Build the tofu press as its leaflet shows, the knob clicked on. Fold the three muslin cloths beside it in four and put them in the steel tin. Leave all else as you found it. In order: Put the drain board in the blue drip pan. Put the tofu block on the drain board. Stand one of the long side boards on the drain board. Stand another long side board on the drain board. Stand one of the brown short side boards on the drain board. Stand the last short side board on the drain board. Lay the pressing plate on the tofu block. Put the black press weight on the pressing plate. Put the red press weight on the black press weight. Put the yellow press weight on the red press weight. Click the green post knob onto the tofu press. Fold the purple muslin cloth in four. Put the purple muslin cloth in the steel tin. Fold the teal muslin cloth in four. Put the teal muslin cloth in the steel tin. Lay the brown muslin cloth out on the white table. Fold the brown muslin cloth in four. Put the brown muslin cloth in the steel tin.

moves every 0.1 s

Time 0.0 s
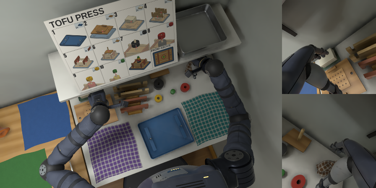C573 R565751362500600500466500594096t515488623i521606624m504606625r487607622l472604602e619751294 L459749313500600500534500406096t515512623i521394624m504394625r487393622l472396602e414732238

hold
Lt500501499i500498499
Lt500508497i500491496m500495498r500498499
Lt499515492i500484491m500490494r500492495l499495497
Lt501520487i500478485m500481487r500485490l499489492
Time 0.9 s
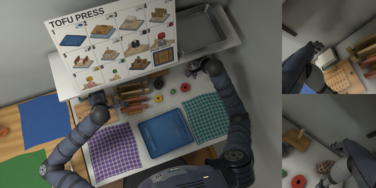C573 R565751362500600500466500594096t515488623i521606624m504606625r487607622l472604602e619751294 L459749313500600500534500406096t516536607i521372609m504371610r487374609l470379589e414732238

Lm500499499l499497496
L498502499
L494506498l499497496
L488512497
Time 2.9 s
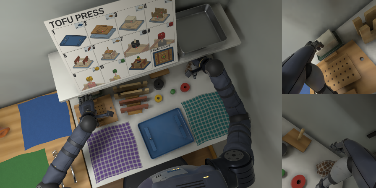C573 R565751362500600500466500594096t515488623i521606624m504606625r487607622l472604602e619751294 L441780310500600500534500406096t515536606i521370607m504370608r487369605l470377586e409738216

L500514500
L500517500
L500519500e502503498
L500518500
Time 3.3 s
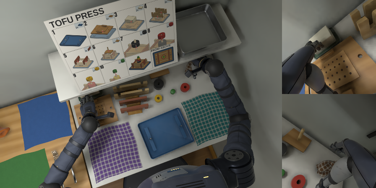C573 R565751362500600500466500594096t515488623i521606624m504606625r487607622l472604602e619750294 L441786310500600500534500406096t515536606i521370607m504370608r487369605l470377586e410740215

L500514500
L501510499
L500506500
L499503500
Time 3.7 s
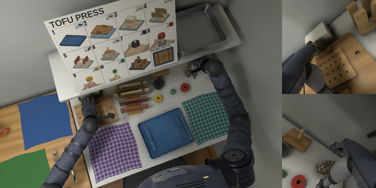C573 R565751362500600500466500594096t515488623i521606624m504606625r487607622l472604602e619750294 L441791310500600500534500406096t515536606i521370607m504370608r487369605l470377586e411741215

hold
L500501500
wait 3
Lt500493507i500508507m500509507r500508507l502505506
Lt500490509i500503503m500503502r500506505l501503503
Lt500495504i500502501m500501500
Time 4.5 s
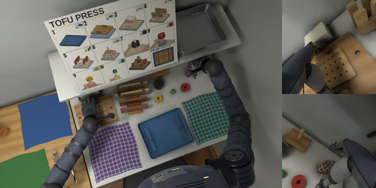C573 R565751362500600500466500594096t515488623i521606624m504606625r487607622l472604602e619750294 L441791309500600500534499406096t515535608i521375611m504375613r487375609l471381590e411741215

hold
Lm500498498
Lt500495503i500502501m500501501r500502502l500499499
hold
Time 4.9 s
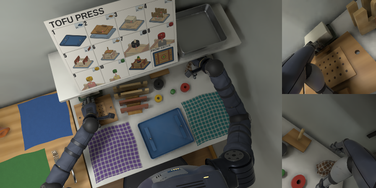C573 R565751362500600500466500594096t515488623i521606624m504606625r487607622l472604602e619750294 L441792309500600499534499406096t515534608i521374609m504372610r487376610l472382592e411741215

hold
hold
Lr500502501
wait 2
Lt500498501r500501500l500499500
Lt500501500i500499500r500499500
Lt500502499i500498499m500498499r500498499l500499499
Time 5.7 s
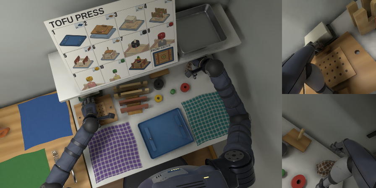C573 R565751362500600500466500594096t515488623i521606624m504606625r487607622l472604602e619750294 L441791309500600499534499406096t515534608i521375610m504374611r487376610l472382592e411741215

Lt500501499m500498498r500498498l500498498
hold
Li500500499r500499499
hold
Lt500499500
L500497500l500500501
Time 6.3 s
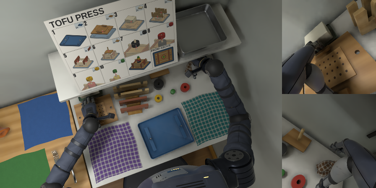C573 R565751362500600500466500594096t515488623i521606624m504606625r487607622l472604602e619750294 L441792310500600500534500406096t515536606i521374609m504372609r487373609l471380590e411741215

L500492499
L499484499m500499499l500500499
L500478499t500501500i500498499r500495495l498493492
L501477499m500498499l498493492
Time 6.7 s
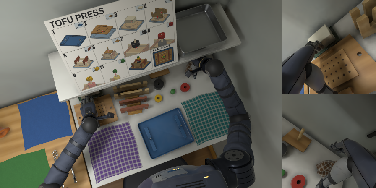C573 R564751362500600500466500594096t515488623i521606624m504606625r487607622l472604602e619750294 L441786309500600500534500406096t515535607i521373608m504371608r487373608l471381590e410739215

L500482499i500498499
L500490500i500498499r500499499
L499496500
L500499500
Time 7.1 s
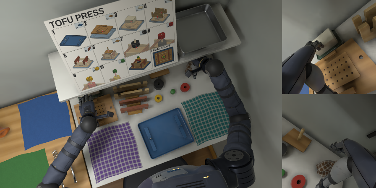C573 R565751362500600500466500594096t515488623i521606624m504606625r487607622l472604602e619750294 L441781309500600500534500406096t515536606i521370607m504370608r487369604l469375583e409738215

hold
hold
Li500501501
Lt500495505i501506507m501503504r500509505l500501502
Lt502488511i502511511m501511510r500544511l502521517
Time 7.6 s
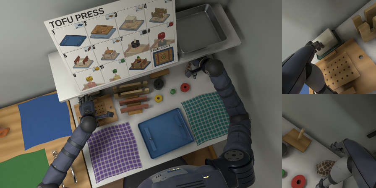C573 R565751362500600500466500594096t515488623i521606624m504606625r487607622l472604602e619750294 L441781309500600500534500406096t515534609i522373611m504371610r487374607l469376585e409738215

Lt501482514i502518514m502515513r501581488l505558519
Lt500482511i502517510m502516511r502577465l509580491
Lt502487506i501514506m501515508r505545456l507563461
Lt499493503i500507503r503512473l507529459
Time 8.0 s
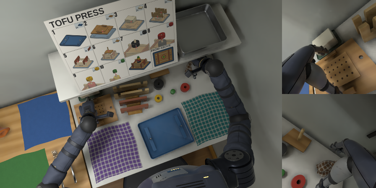C573 R565751362500600500466500594096t515488623i521606624m504606625r487607622l472604602e619750294 L441781309500600500534500406096t517514622i524393623m506390624r490459575l478460573e409738215

Ll502505480
Lr500500494l501500494
Lt499494502i500506502m500502501r500500496l500500497
L500500499t500490503i500507502m500504501l500500497
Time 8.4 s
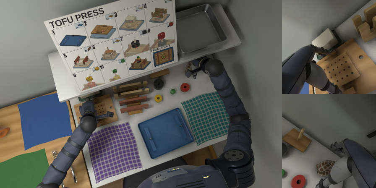C573 R565751362500600500466500594096t515488623i521606624m504606625r487607622l472604602e619750294 L441781309500600500534500406096t515510624i524396625m506394625r490460567l479461561e409738215

L501500498501500500500t500495501i500505501m500503500
L501500497i500502500m500504500
L501500496502500501500t500499500i500502500m500504500
L501500496502500501500t500499500i500502500m500505500
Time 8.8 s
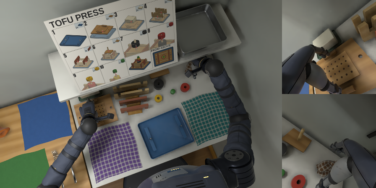C573 R565751362500600500466500594096t515488623i521606624m504606625r487607622l472604602e619750294 L441781308499600502534502406090t515505625i523401626m506399626r490460566l479461560e409738214

L502500495502500501500t500492501i500504500m500503500r500500499
L502500495502500501500t500499500i500501500r500500499
L502501494503500501500t500498500i500504500m500505500r499500500
L502501493503500501500t500499499i500504500r500500501
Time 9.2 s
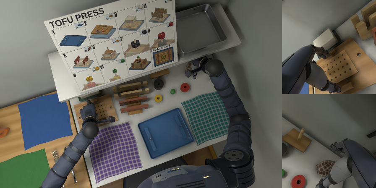C573 R565751362500600500466500594096t515488623i521606624m504606625r487607622l472604602e619750294 L442781306498600506534506406082t515502625i523405626m506404625r490460566l479461560e409738211

L503501492503500501500t500493499m500505500
L503500492504500501500t500498500i500504500m500505500
L503501491504500501500t500496500i500504500m500510500
L502501490504500502500t500496500i500504500m500505500
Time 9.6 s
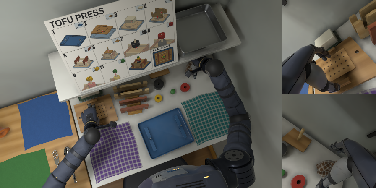C573 R565751362500600500466500594096t515488623i521606624m504606625r487607622l472604602e619750294 L443781303496599511534511407073t515498625i523410626m506410625r490460566l479461560e408737206

L503501489504500502500t500490500i500510500m500505500
L504501490505500501500t500490500i500509500m500505500
L503501491504500501500t500490500i500511500m500510500
L503501491504500502500t500495500i500501500m500504500r500500499
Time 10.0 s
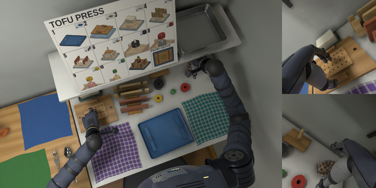C573 R565751362500600500466500594096t515488623i521606624m504606625r487607622l472604602e619750294 L444781298494598518534519408050t515485625i523422626m506420626r490460566l479461560e408737201

L503501491504500502500t500501500i500502500m500502500
L503501492503500501500t500497500i500505500m500505500e498496493
L502501493503500501500i500505500
L502500495i500506500m500505500
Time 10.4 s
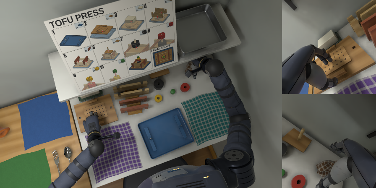C573 R565751362500600500466500594096t515488623i521606624m504606625r487607622l472604602e619750294 L446782295492597523533524409042t515483625i523425626m506425626r490460566l479461560e407736198

L502502495502500500500t500495500i500505500m500505500
L501503496
L501503497t500495500
L501503498500500501500t500495499i500503499m500503499
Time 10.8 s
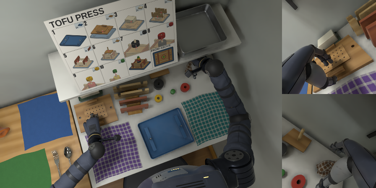C573 R565751362500600500466500594096t515488623i521606624m504606625r487607622l472604602e619750294 L446783294492597524533526409033t515478625i523430626m506429626r490460566l479461560e408736196

L500504499t500498500i501500500m501500500
Li500499500
L500502499m500499500
hold
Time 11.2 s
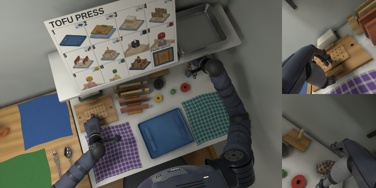C573 R565751362500600500466500594096t515488623i521606624m504606625r487607622l472604602e619750294 L446784293491597524533526409032t515477625i523430626m506429625r490460566l479461560e408737196

hold
hold
L501502500501500500500t500499500i500502500m500502500
L501505499t500498500i500503500
L501507499502500501500t500494499
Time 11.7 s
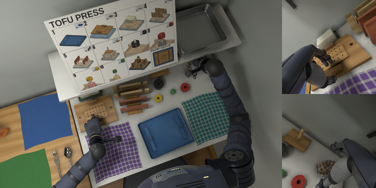C573 R565751362500600500466500594096t515488623i521606624m504606625r487607622l472604602e619750294 L446785293491596525533527410029t515476625i523432626m506431625r490460566l479461560e408737195

L501508499502500501500t500499500i500501500m501500500
L501508499m500501500
L500508500501500500500t500501500
L500507500
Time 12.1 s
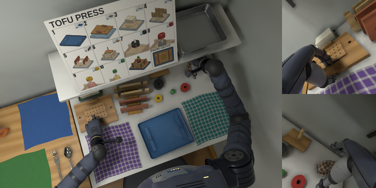C573 R565751362500600500466500594096t515488623i521606624m504606625r487607622l472604602e619750294 L446789293490596527533529410027t515474624i523432626m506432625r490460566l479461560e409739194

L500505500
hold
Li501499500
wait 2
Lt500495500i500504500m500504500
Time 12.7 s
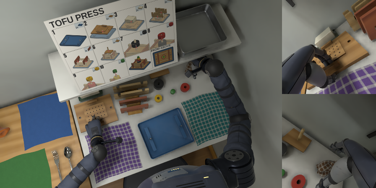C573 R565751362500600500466500594096t515488623i521606624m504606625r487607622l472604602e619750294 L447790293490596528533529410026t515474624i524433625m506433625r490460566l479461560e410739194

hold
Li500504500m500504500
Lt500501500i500505500m500504500
Li499500500m500505500
Lt500493498i499503499m500502499
Lt502479494i499508497m500507497r500500498l500499498
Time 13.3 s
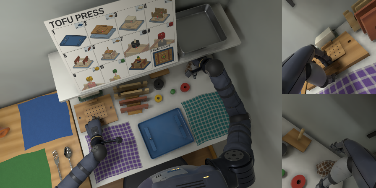C573 R565751362500600500466500594096t515488623i521606624m504606625r487607622l472604602e619750294 L446789293490596528533529410021t515473625i523437625m506437626r490460566l479461560e410739194

Lt503468488i498513495m500512494r500500497l501500497
Lt504467486i498515494m499514493l501499497
Lt503468487i498516494m499515493r500500497l501499497
Lr500500497
Ll500500498
Lm499514494r500500497l500500498
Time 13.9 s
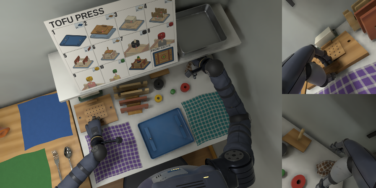C573 R565751362500600500466500594096t515488623i521606624m504606625r487607622l472604602e619750294 L446790293490596527533529410017t515470624i525438625m507437625r490460560l479460555e410739194

hold
Lt503469487r500499497l500499498
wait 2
L500498500i497515495r500499499l500499499
L500496500
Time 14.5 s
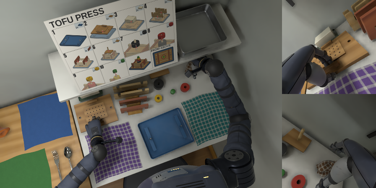C573 R565751362500600500466500594096t515488623i521606624m504606625r487607622l472604602e619750294 L447790293490596527533529410017t515469624i525437625m506437625r490459557l478459552e410739194

L500494500
L500493500t503471488r499499499l500500499
L501493499
L501493499
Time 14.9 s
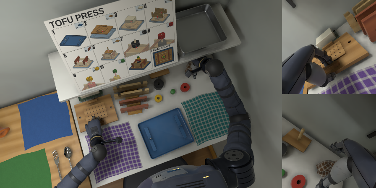C573 R564751362500600500466500594096t515488623i521606624m504606625r487607622l472604602e619750294 L447787293490596527533529410017t515469624i524437626m506436625r490458556l478458551e409738194

L500493499t503472489r500499499
L500492500
L500493500
L500495499t504473490
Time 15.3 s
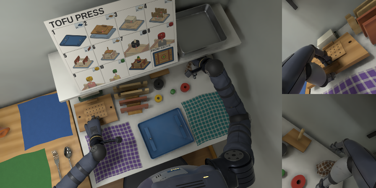C573 R564751362500600500466500594096t515488623i521606624m504606625r487607622l472604602e619750294 L447785293490596527533528410017t515469624i524437626m506436626r490457556l478458551e409738194

L500497499
Lt504474490
Li497515494m499514493
hold
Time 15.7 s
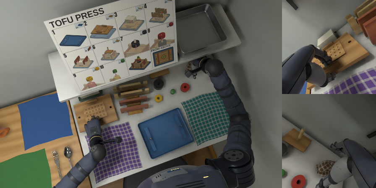C573 R564751362500600500466500594096t515488623i521606624m504606625r487607622l472604602e619750294 L447784292490596527533528410018t515469624i524437626m506436625r490457556l478458551e408737194

L501498500502500501500
L501496499t503472489i498516494m500515493
L501494498502500501500
L501491498503500501500
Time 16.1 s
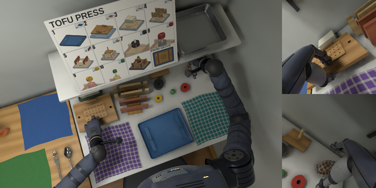C573 R564751362500600500466500594096t515488623i521606624m504606625r487607622l472604602e619750294 L447783292489595529532531410017t515469624i524437625m507436625r490457556l478458551e408737194

L501490498503500501500
L501489497503499501500
L502489496503499501500
L503490495503500501500
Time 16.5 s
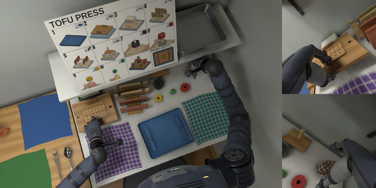C573 R564751362500600500466500594096t515488623i521606624m504606625r487607622l472604602e619750294 L447779291488594532533534412017t515469624i524437625m507436625r490457556l478458551e408736193

L504492494
L504494494
L504495494
L504496495
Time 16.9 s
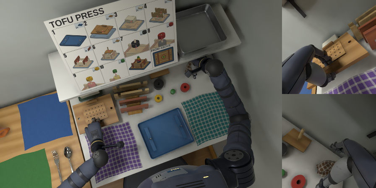C573 R564751362500600500466500594096t515488623i521606624m504606625r487607622l472604602e619750294 L449777289488594533533535412017t515469624i524437625m507436625r490457556l478458551e408735191

L503498497
L502499498
hold
hold
hold
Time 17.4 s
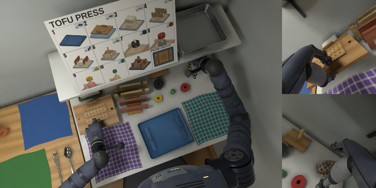C573 R564751362500600500466500594096t515488623i521606624m504606625r487607622l472604602e619750294 L450777288488594532533535412017t515469624i524437625m507436625r490457556l478458551e408735191

B496500500
B485500500
B469500500
B456500500
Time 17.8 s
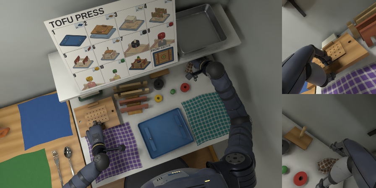C573 R566752359500600499466501594096t515488623i521606624m504606625r487607622l472604602e621750288 L451777285488594532533534412017t515469624i524437625m507436625r490457556l478458551e410735185

B448500500
B446500500
B451500500
B462500500
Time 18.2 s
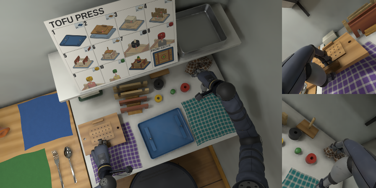C573 R574751334500600500466500594096t515488623i521606624m504606625r487607622l472604602e629750267 L460776261488594533532535412017t515469624i524437625m507436625r490457556l478458551e418735164

B477500500
Lt503473490m498516492
hold
hold
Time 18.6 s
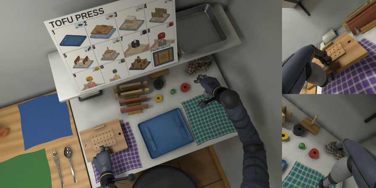C573 R576751329500600500466500594096t515488623i521606624m504606625r487607622l472604602e631750262 L461776256488594533533535412017t515469624i524437625m505437625r490457556l478458551e420735159

hold
hold
hold
hold
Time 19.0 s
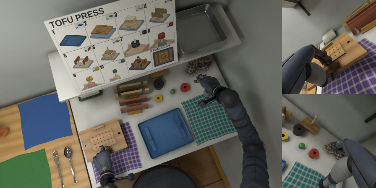C573 R576751329500600500466500594096t515488623i521606624m504606625r487607622l472604602e631750262 L461776255488594533533535412018t515469624i524437625m505437625r490457556l478458551e420735159

L500499501
hold
hold
L503499499
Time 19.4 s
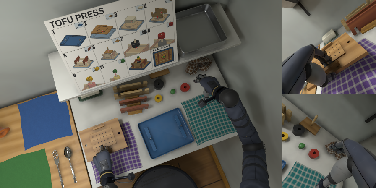C573 R576751329500600500466500594096t515488623i521606624m504606625r487607622l472604602e631750262 L461776256488594532533535412018t515469624i524437625m505437625r490457556l478458551e420735159

L506499500
L510499501
L512499502
L515499502
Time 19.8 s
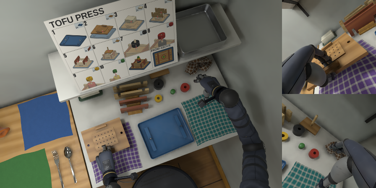C573 R576751330500600500466500594096t515488623i521606624m504606625r487607622l472604602e631750262 L464777256488594532533534412018t515469624i524437625m505437625r490457556l478458551e421739161

L517499502
L520499502501499500500
L522499503
L525499503
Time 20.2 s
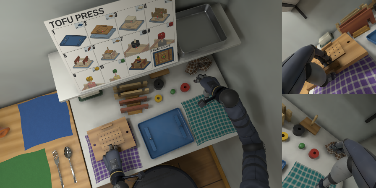C573 R576751329500600500466500594096t515488623i521606624m504606625r487607622l472604602e631750262 L472777257488594533533535412018t515469624i524437625m505437625r490457556l478458551e427748166

L527499503e519522518
L529499504e522523521
L530499504501499501500e525524521
L531500504
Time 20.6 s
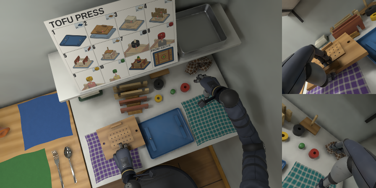C573 R576751330500600500466500594096t515488623i521606624m504606625r487607622l472604602e631751262 L486777259487594532534535413018t515469624i524437625m505437625r490457556l478458551e436758174

L531499504
L531499504
L531499504t502472490i498517494
L531499504501499500500e528514519
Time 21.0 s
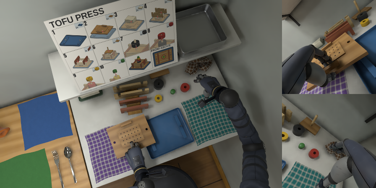C573 R576751330500600500466500594096t515488623i521606624m504606625r487607622l472604602e631750262 L499777261487594533534535413017t515469624i524437625m505437625r490457556l478458551e449767182

L531499504e528511519
L531499503e529510517
L530500503t503473489i497515494e529509515
L530500504500499500500e530508515
